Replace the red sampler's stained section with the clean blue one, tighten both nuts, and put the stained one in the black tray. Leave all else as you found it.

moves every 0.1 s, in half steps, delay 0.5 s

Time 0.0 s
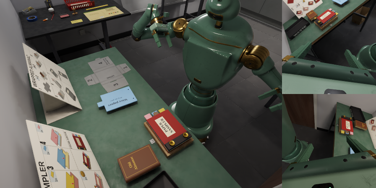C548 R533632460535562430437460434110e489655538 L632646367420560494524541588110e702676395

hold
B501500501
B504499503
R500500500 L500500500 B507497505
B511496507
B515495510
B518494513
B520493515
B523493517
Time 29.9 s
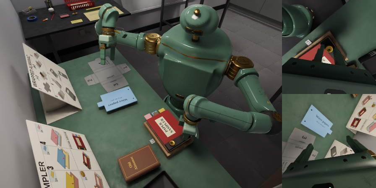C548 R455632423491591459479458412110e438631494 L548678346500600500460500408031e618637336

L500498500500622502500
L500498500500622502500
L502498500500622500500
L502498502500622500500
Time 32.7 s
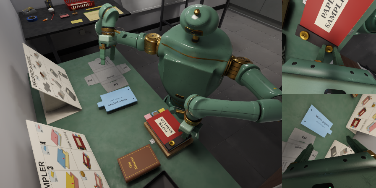C548 R455632423491591459479458412110e438631494 L548678346500600500557500582024e620619338

L500498500500378500500
L500498500500378500500
L500498502500378500500
L502498502500378500500
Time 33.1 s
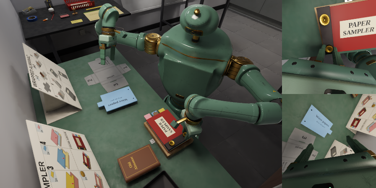C548 R455632423491591459479458412110e438630494 L548678346499600500472500596024e620623337

L502498502502378500500
L502498502502378500500
L500498502500378498500
L500498502500380498500
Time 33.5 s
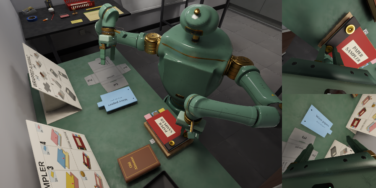C548 R455632423491591459479458412110e438630494 L548678346500600499412500548024e620628336

L500498502500380500500
L502498502500378500500
L502498502500386500500
L500498502500428500500
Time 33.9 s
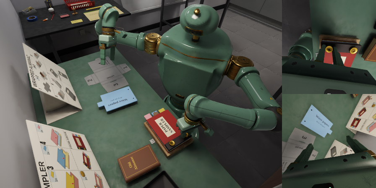C548 R455632423491591459479458412110e438630494 L548678346500600500413499451024e620633336

L500498500500474500500
hold
hold
L502500502500544500510
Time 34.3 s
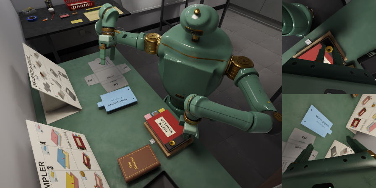C548 R455632423491591459479458412110e438630494 L548678346500600500484500401024e618639336

L500500502500586500507
L500498500500604500500
L500498500500604500500
L502500500500604500500
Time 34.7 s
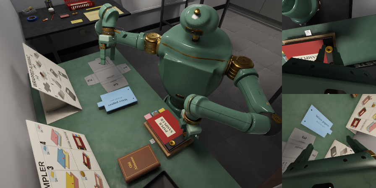C548 R455632423491591459479458412110e438630494 L548678346500600500516500401024e618641336

L502500500502606500500
L500498500502606500500
L500498500500604502500
L500498502500604502500
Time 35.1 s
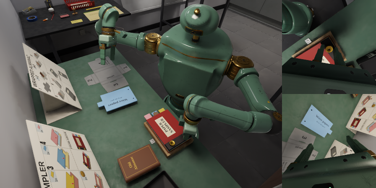C548 R455632423491591459479458412110e438630494 L548678346500600500467500406031e618637336

L500498500500604502500
L500498500500606500500
L502498500500590500482
L502498502500520500500
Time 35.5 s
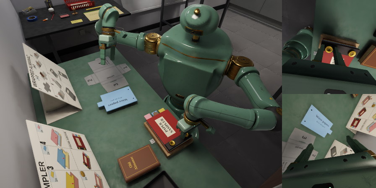C548 R455632423491591459479458412110e438630494 L548678346501600500410501456031e619632336

L500500502500442500500e498520498
L500500500500402500500
L502500500500394500500
L502500502500394500500
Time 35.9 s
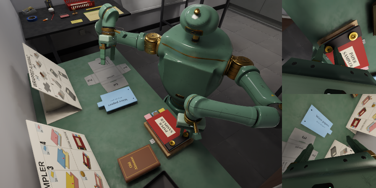C548 R455632423491591459479458412110e438630494 L548678346500600500405500531031e620627337

L500500502500396500500
L500500500500394498500
L500500500500394498500
L500500502498396500500
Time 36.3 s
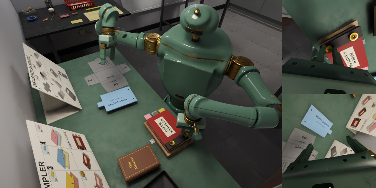C548 R455632423491591459479458412110e438630494 L548678346500600500401500510024e620629336

L500500502498396500500
L500500502500396500500
L500500500500404500500
L500498500500438500500
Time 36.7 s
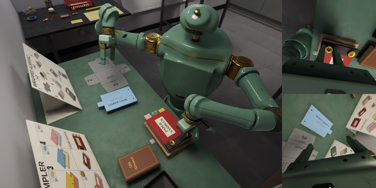C548 R455632423491591459479458412110e438630494 L548678346500600500422500437024e619634336

L500496500500476500500
L500494500
L500494500
L500492502
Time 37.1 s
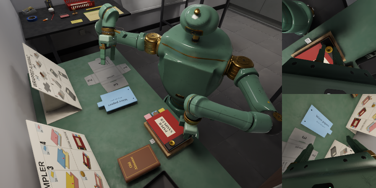C548 R455632423491591459479458412110e438630494 L548678346500600500488500401024e618639336

L500492502
L500492500
L502492500
hold
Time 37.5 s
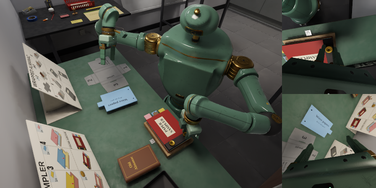C548 R455632423491591459479458412110e438630494 L548677346500600500516500401024e618640336

hold
hold
L506490489500522500500
L510482473500548500500
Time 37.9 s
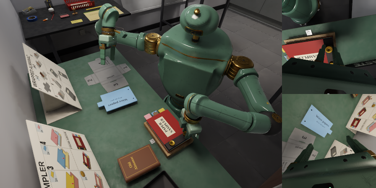C548 R455632423491591459479458412110e438630494 L548676346500600500516500401024e617639336

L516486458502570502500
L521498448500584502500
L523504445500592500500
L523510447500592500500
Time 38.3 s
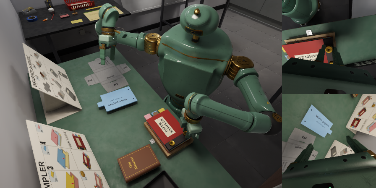C548 R455632423491591459479458412110e438630494 L548675346500600500514500401024e618639336

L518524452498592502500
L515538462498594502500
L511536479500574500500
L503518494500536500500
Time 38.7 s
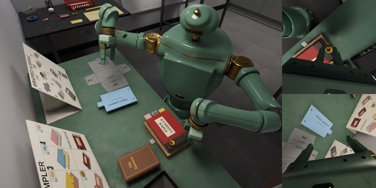C548 R455632423491591459479458412110e438630494 L552674337500600500461500408024e622634336

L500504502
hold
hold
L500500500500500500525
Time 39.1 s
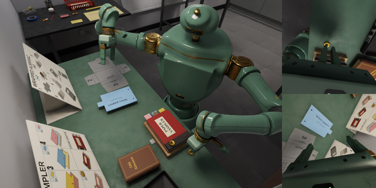C548 R455632423491591459479458412110e438630494 L555680327500600500412500452013e627632337

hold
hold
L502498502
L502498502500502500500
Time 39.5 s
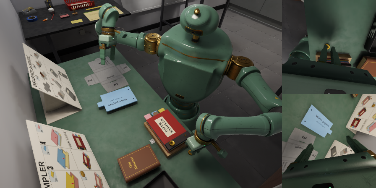C548 R455632423491591459479458412110e438630494 L555681327500600500408500460013e627632337

L500486500500518500500
L500474500500538500500
L498466502500560500500
L496466503500578502500
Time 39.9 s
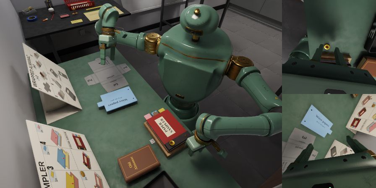C548 R455632423491591459479458412110e438630494 L555681327500600500408500460038e627632337

L485474506500586502500
L477484509500588500500
L470492510500588500500
L468496512500588502500
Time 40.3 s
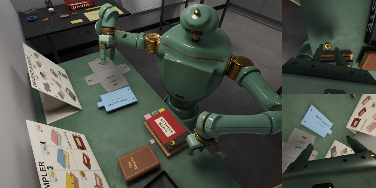C548 R455632423491591459479458412110e438630494 L555679327500600500404500473038e627630337

L468498512500588502500
L468500512500588500500
L468498512500588500500
L468498512500588502500
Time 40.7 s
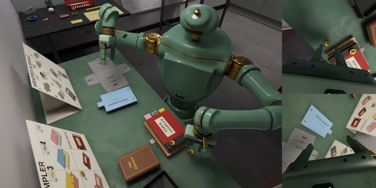C548 R455632423490591459479458412110e438630494 L552673329500600500408500540038e624624337

L468498512500588502500
L468500514500588500500
L468498512500588500500
L468498512500588502500
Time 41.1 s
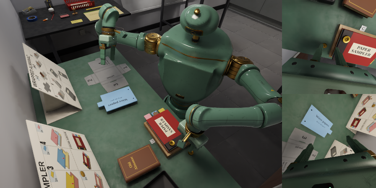C548 R455632423490591459479458412110e438630494 L545673331501600500452500588038e618621337

L470498510500586502500
L472500512500588500500
L481498508500588500500
L494498503500588500500
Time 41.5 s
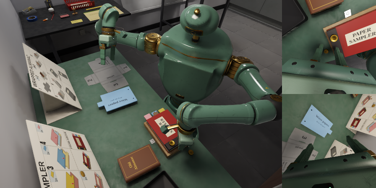C548 R455632423490591459479458412110e438630494 L539673333500600500507500600038e611618339

L500498500500588502500
L502500500500586502500
L502500500500576500500
L500498502500562500500
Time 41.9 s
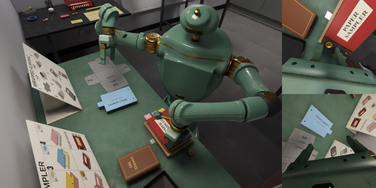C548 R455632423490591459479458412110e438630494 L532673336501600500572499570038e604616340

L500498502500538500500
hold
hold
hold
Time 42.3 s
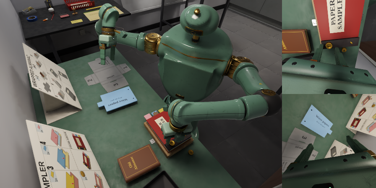C548 R455632423491591459479458412110e438630494 L531673336500600500599500513038e603614341

hold
hold
L500510502
L500522502
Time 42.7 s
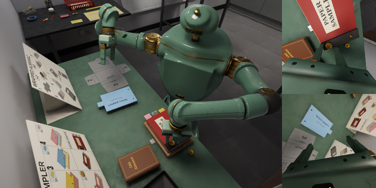C548 R455632423491591459479458412110e438630494 L531673336500600500600500490038e603613341

L500526502
L502522502
L502512502
hold
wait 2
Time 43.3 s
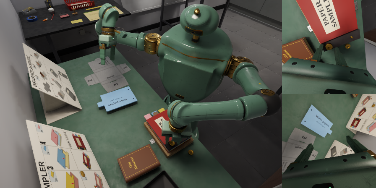C548 R455632423491591459479458412110e438630494 L531676336500600500600500491038e603615341

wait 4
L502498502500454500462
L502498502500408500500
L502498500500388500500
L500500500500386500500
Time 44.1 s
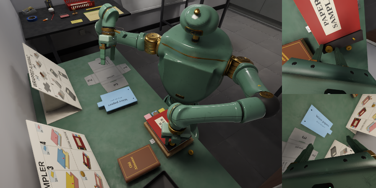C548 R455632423491591459479458412110e438630494 L531679336500600500600500491038e603616340

L500500500500384500500e501518496
L502500500500386500490
L502500502500386500500
L502500502500386500500
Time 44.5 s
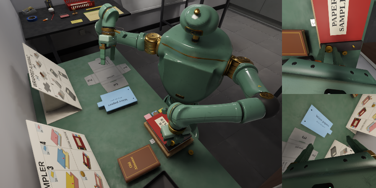C548 R455632423491591459479458412110e438630494 L531679337500600500595500533024e603617340

L502500502500386500500
L502500502500386500500
L501500504500386500500
L501500504500386500500
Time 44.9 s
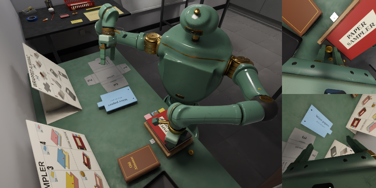C548 R455632423491591459479458412110e438630494 L531678336500600500538500592024e603620339

L501500504500388500500e501526496
L501500504500386500500
L501500506502386500500
L501500506502386500500
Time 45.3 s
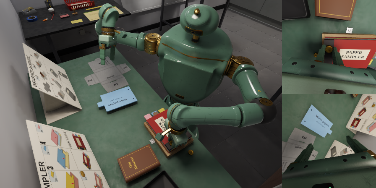C548 R455632423491591459479458412110e438630494 L531678336500600500466500594024e604623339

L501500506502386500500
L499500506502386500500
L499500506502386500500
L499500506500388500500
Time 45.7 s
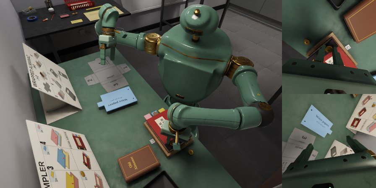C548 R455632423491591459479458412110e438631494 L531678336500600499404500528024e604627338

L499500506500386500500
L499500506500386500500
L499500506500386502500
L499500506500394502500
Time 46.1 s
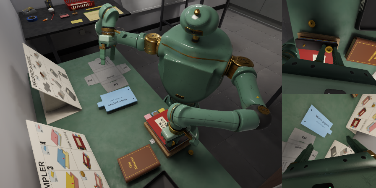C548 R455632423491591459479458412110e438631494 L531678336500600499415500447024e603631338

L499500504502434500500
L499500504502476500500
hold
hold
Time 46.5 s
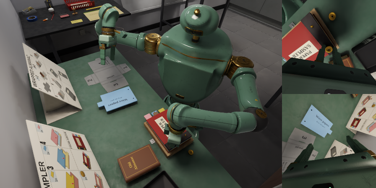C548 R455632423491591459479458412110e438631494 L531678336501600499483499401024e602635338

L499500504500550500510e500498500
L499500504502600500507
L498500502502622500500
L500498500500622502500
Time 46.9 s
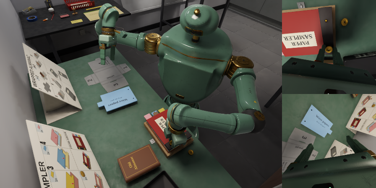C548 R455632423491591459479458412110e438630494 L531678336500600500523500403024e602638338

L500498500500620502500
L502498500500622500500
L502498500500622500500
L500498500500622500500
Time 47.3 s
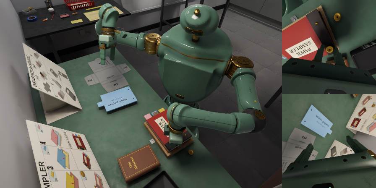C548 R455632423491591459479458412110e438631494 L531678337500600500477500403031e602637338

L500498500500622500500
L502500500500622500500
L502498500502620500500
L500498500502620500500
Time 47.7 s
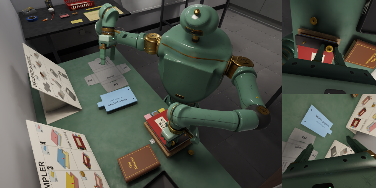C548 R455632423491591459479458412110e438631494 L531678336500600500410500457031e603632338

L500498502500622502500
L500498502500622502500
L502498500500622500500
L500498500500620500500
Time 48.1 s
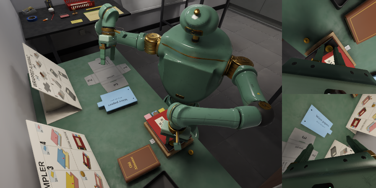C548 R455632423491591459479458412110e438630494 L531679336500600500410500544031e603627338

L500500500500620500500
L502500500500622500500
L502498502500622500500
L500498502500622500500
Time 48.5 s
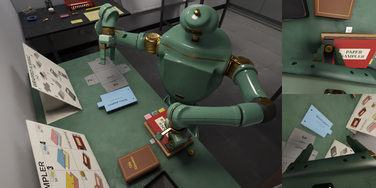C548 R455632423491591459479458412110e438631494 L531678337500600500478500598031e604622339

L500498500500620500500
L500500500500622500500
L500498500500622500500
L502498500500606500482
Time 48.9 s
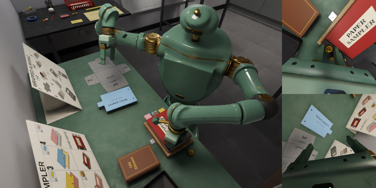C548 R455632423491591459479458412110e438631494 L531679336500600500562500578031e603619340

L502498500500522500500e502506498
L502500500500432500500
L500500502500386500500
L500500502500378500500
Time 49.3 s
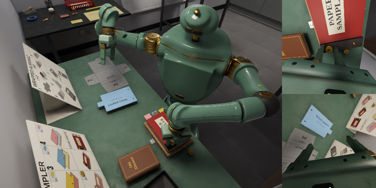C548 R455632423491591459479458412110e438631494 L531679336500600500600500500031e603616340

L500500502500378500500
L502500502500378500500
L502500502500378500500
L502500502500378500500
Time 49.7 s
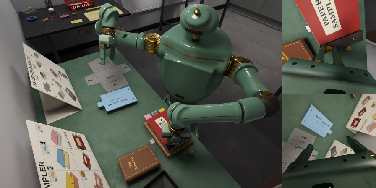C548 R455632423491591459479458412110e438630494 L531678336500600500600500503023e603616340

L502500502500378500500
L502500502500380500500
L502500502500380500500
L502500502500378500500
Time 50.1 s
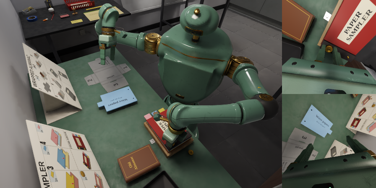C548 R455632423491591459479458412110e438630494 L531678336501600500560500580023e603619340

L502500502500376500500e501524496
L501500504500378500500
L501500504500380500500
L501500504500380500500
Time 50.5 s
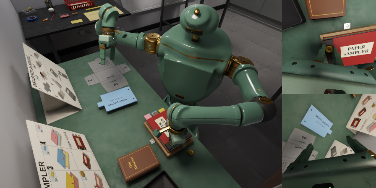C548 R455632423491591459479458412110e438630494 L531678336500600500476500597023e603621339

L501500504500378500500
L501500504500378500500
L499500504500378500500
L499500504500378500500e494532499
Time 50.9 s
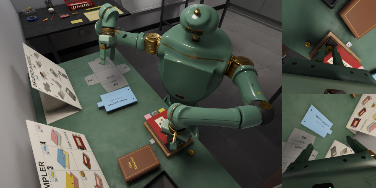C548 R455632423491591459479458412110e438630494 L531678336500600500414500551023e604626338

L499500504500380500500
L499502504502378500500
L499502504502378500500
L499502504500388500500
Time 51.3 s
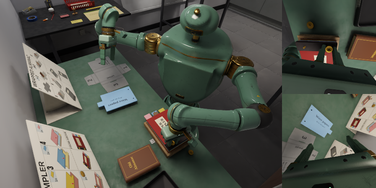C548 R455632423491591459479458412110e438630494 L531678336500600500411499454023e604630338

L499502504500428500500
hold
hold
hold
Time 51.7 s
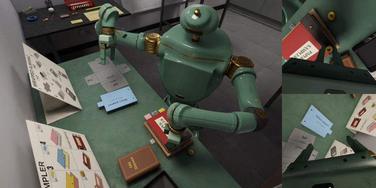C548 R455632423491591459479458412110e438630494 L531678336500600499480500402023e603635338

L500498500500500500500
hold
hold
hold
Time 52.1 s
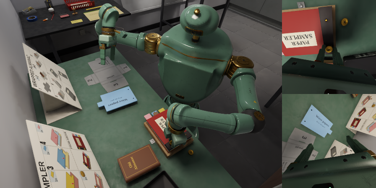C548 R455632423491591459479458412110e438630494 L531678336500600500523499403023e602639338

L500500502500552500510
L499502504502600502508
L499500504502620500500
L500498502500622500500
L500498500500622502500
L502498500500622502500
L502498500500622500500
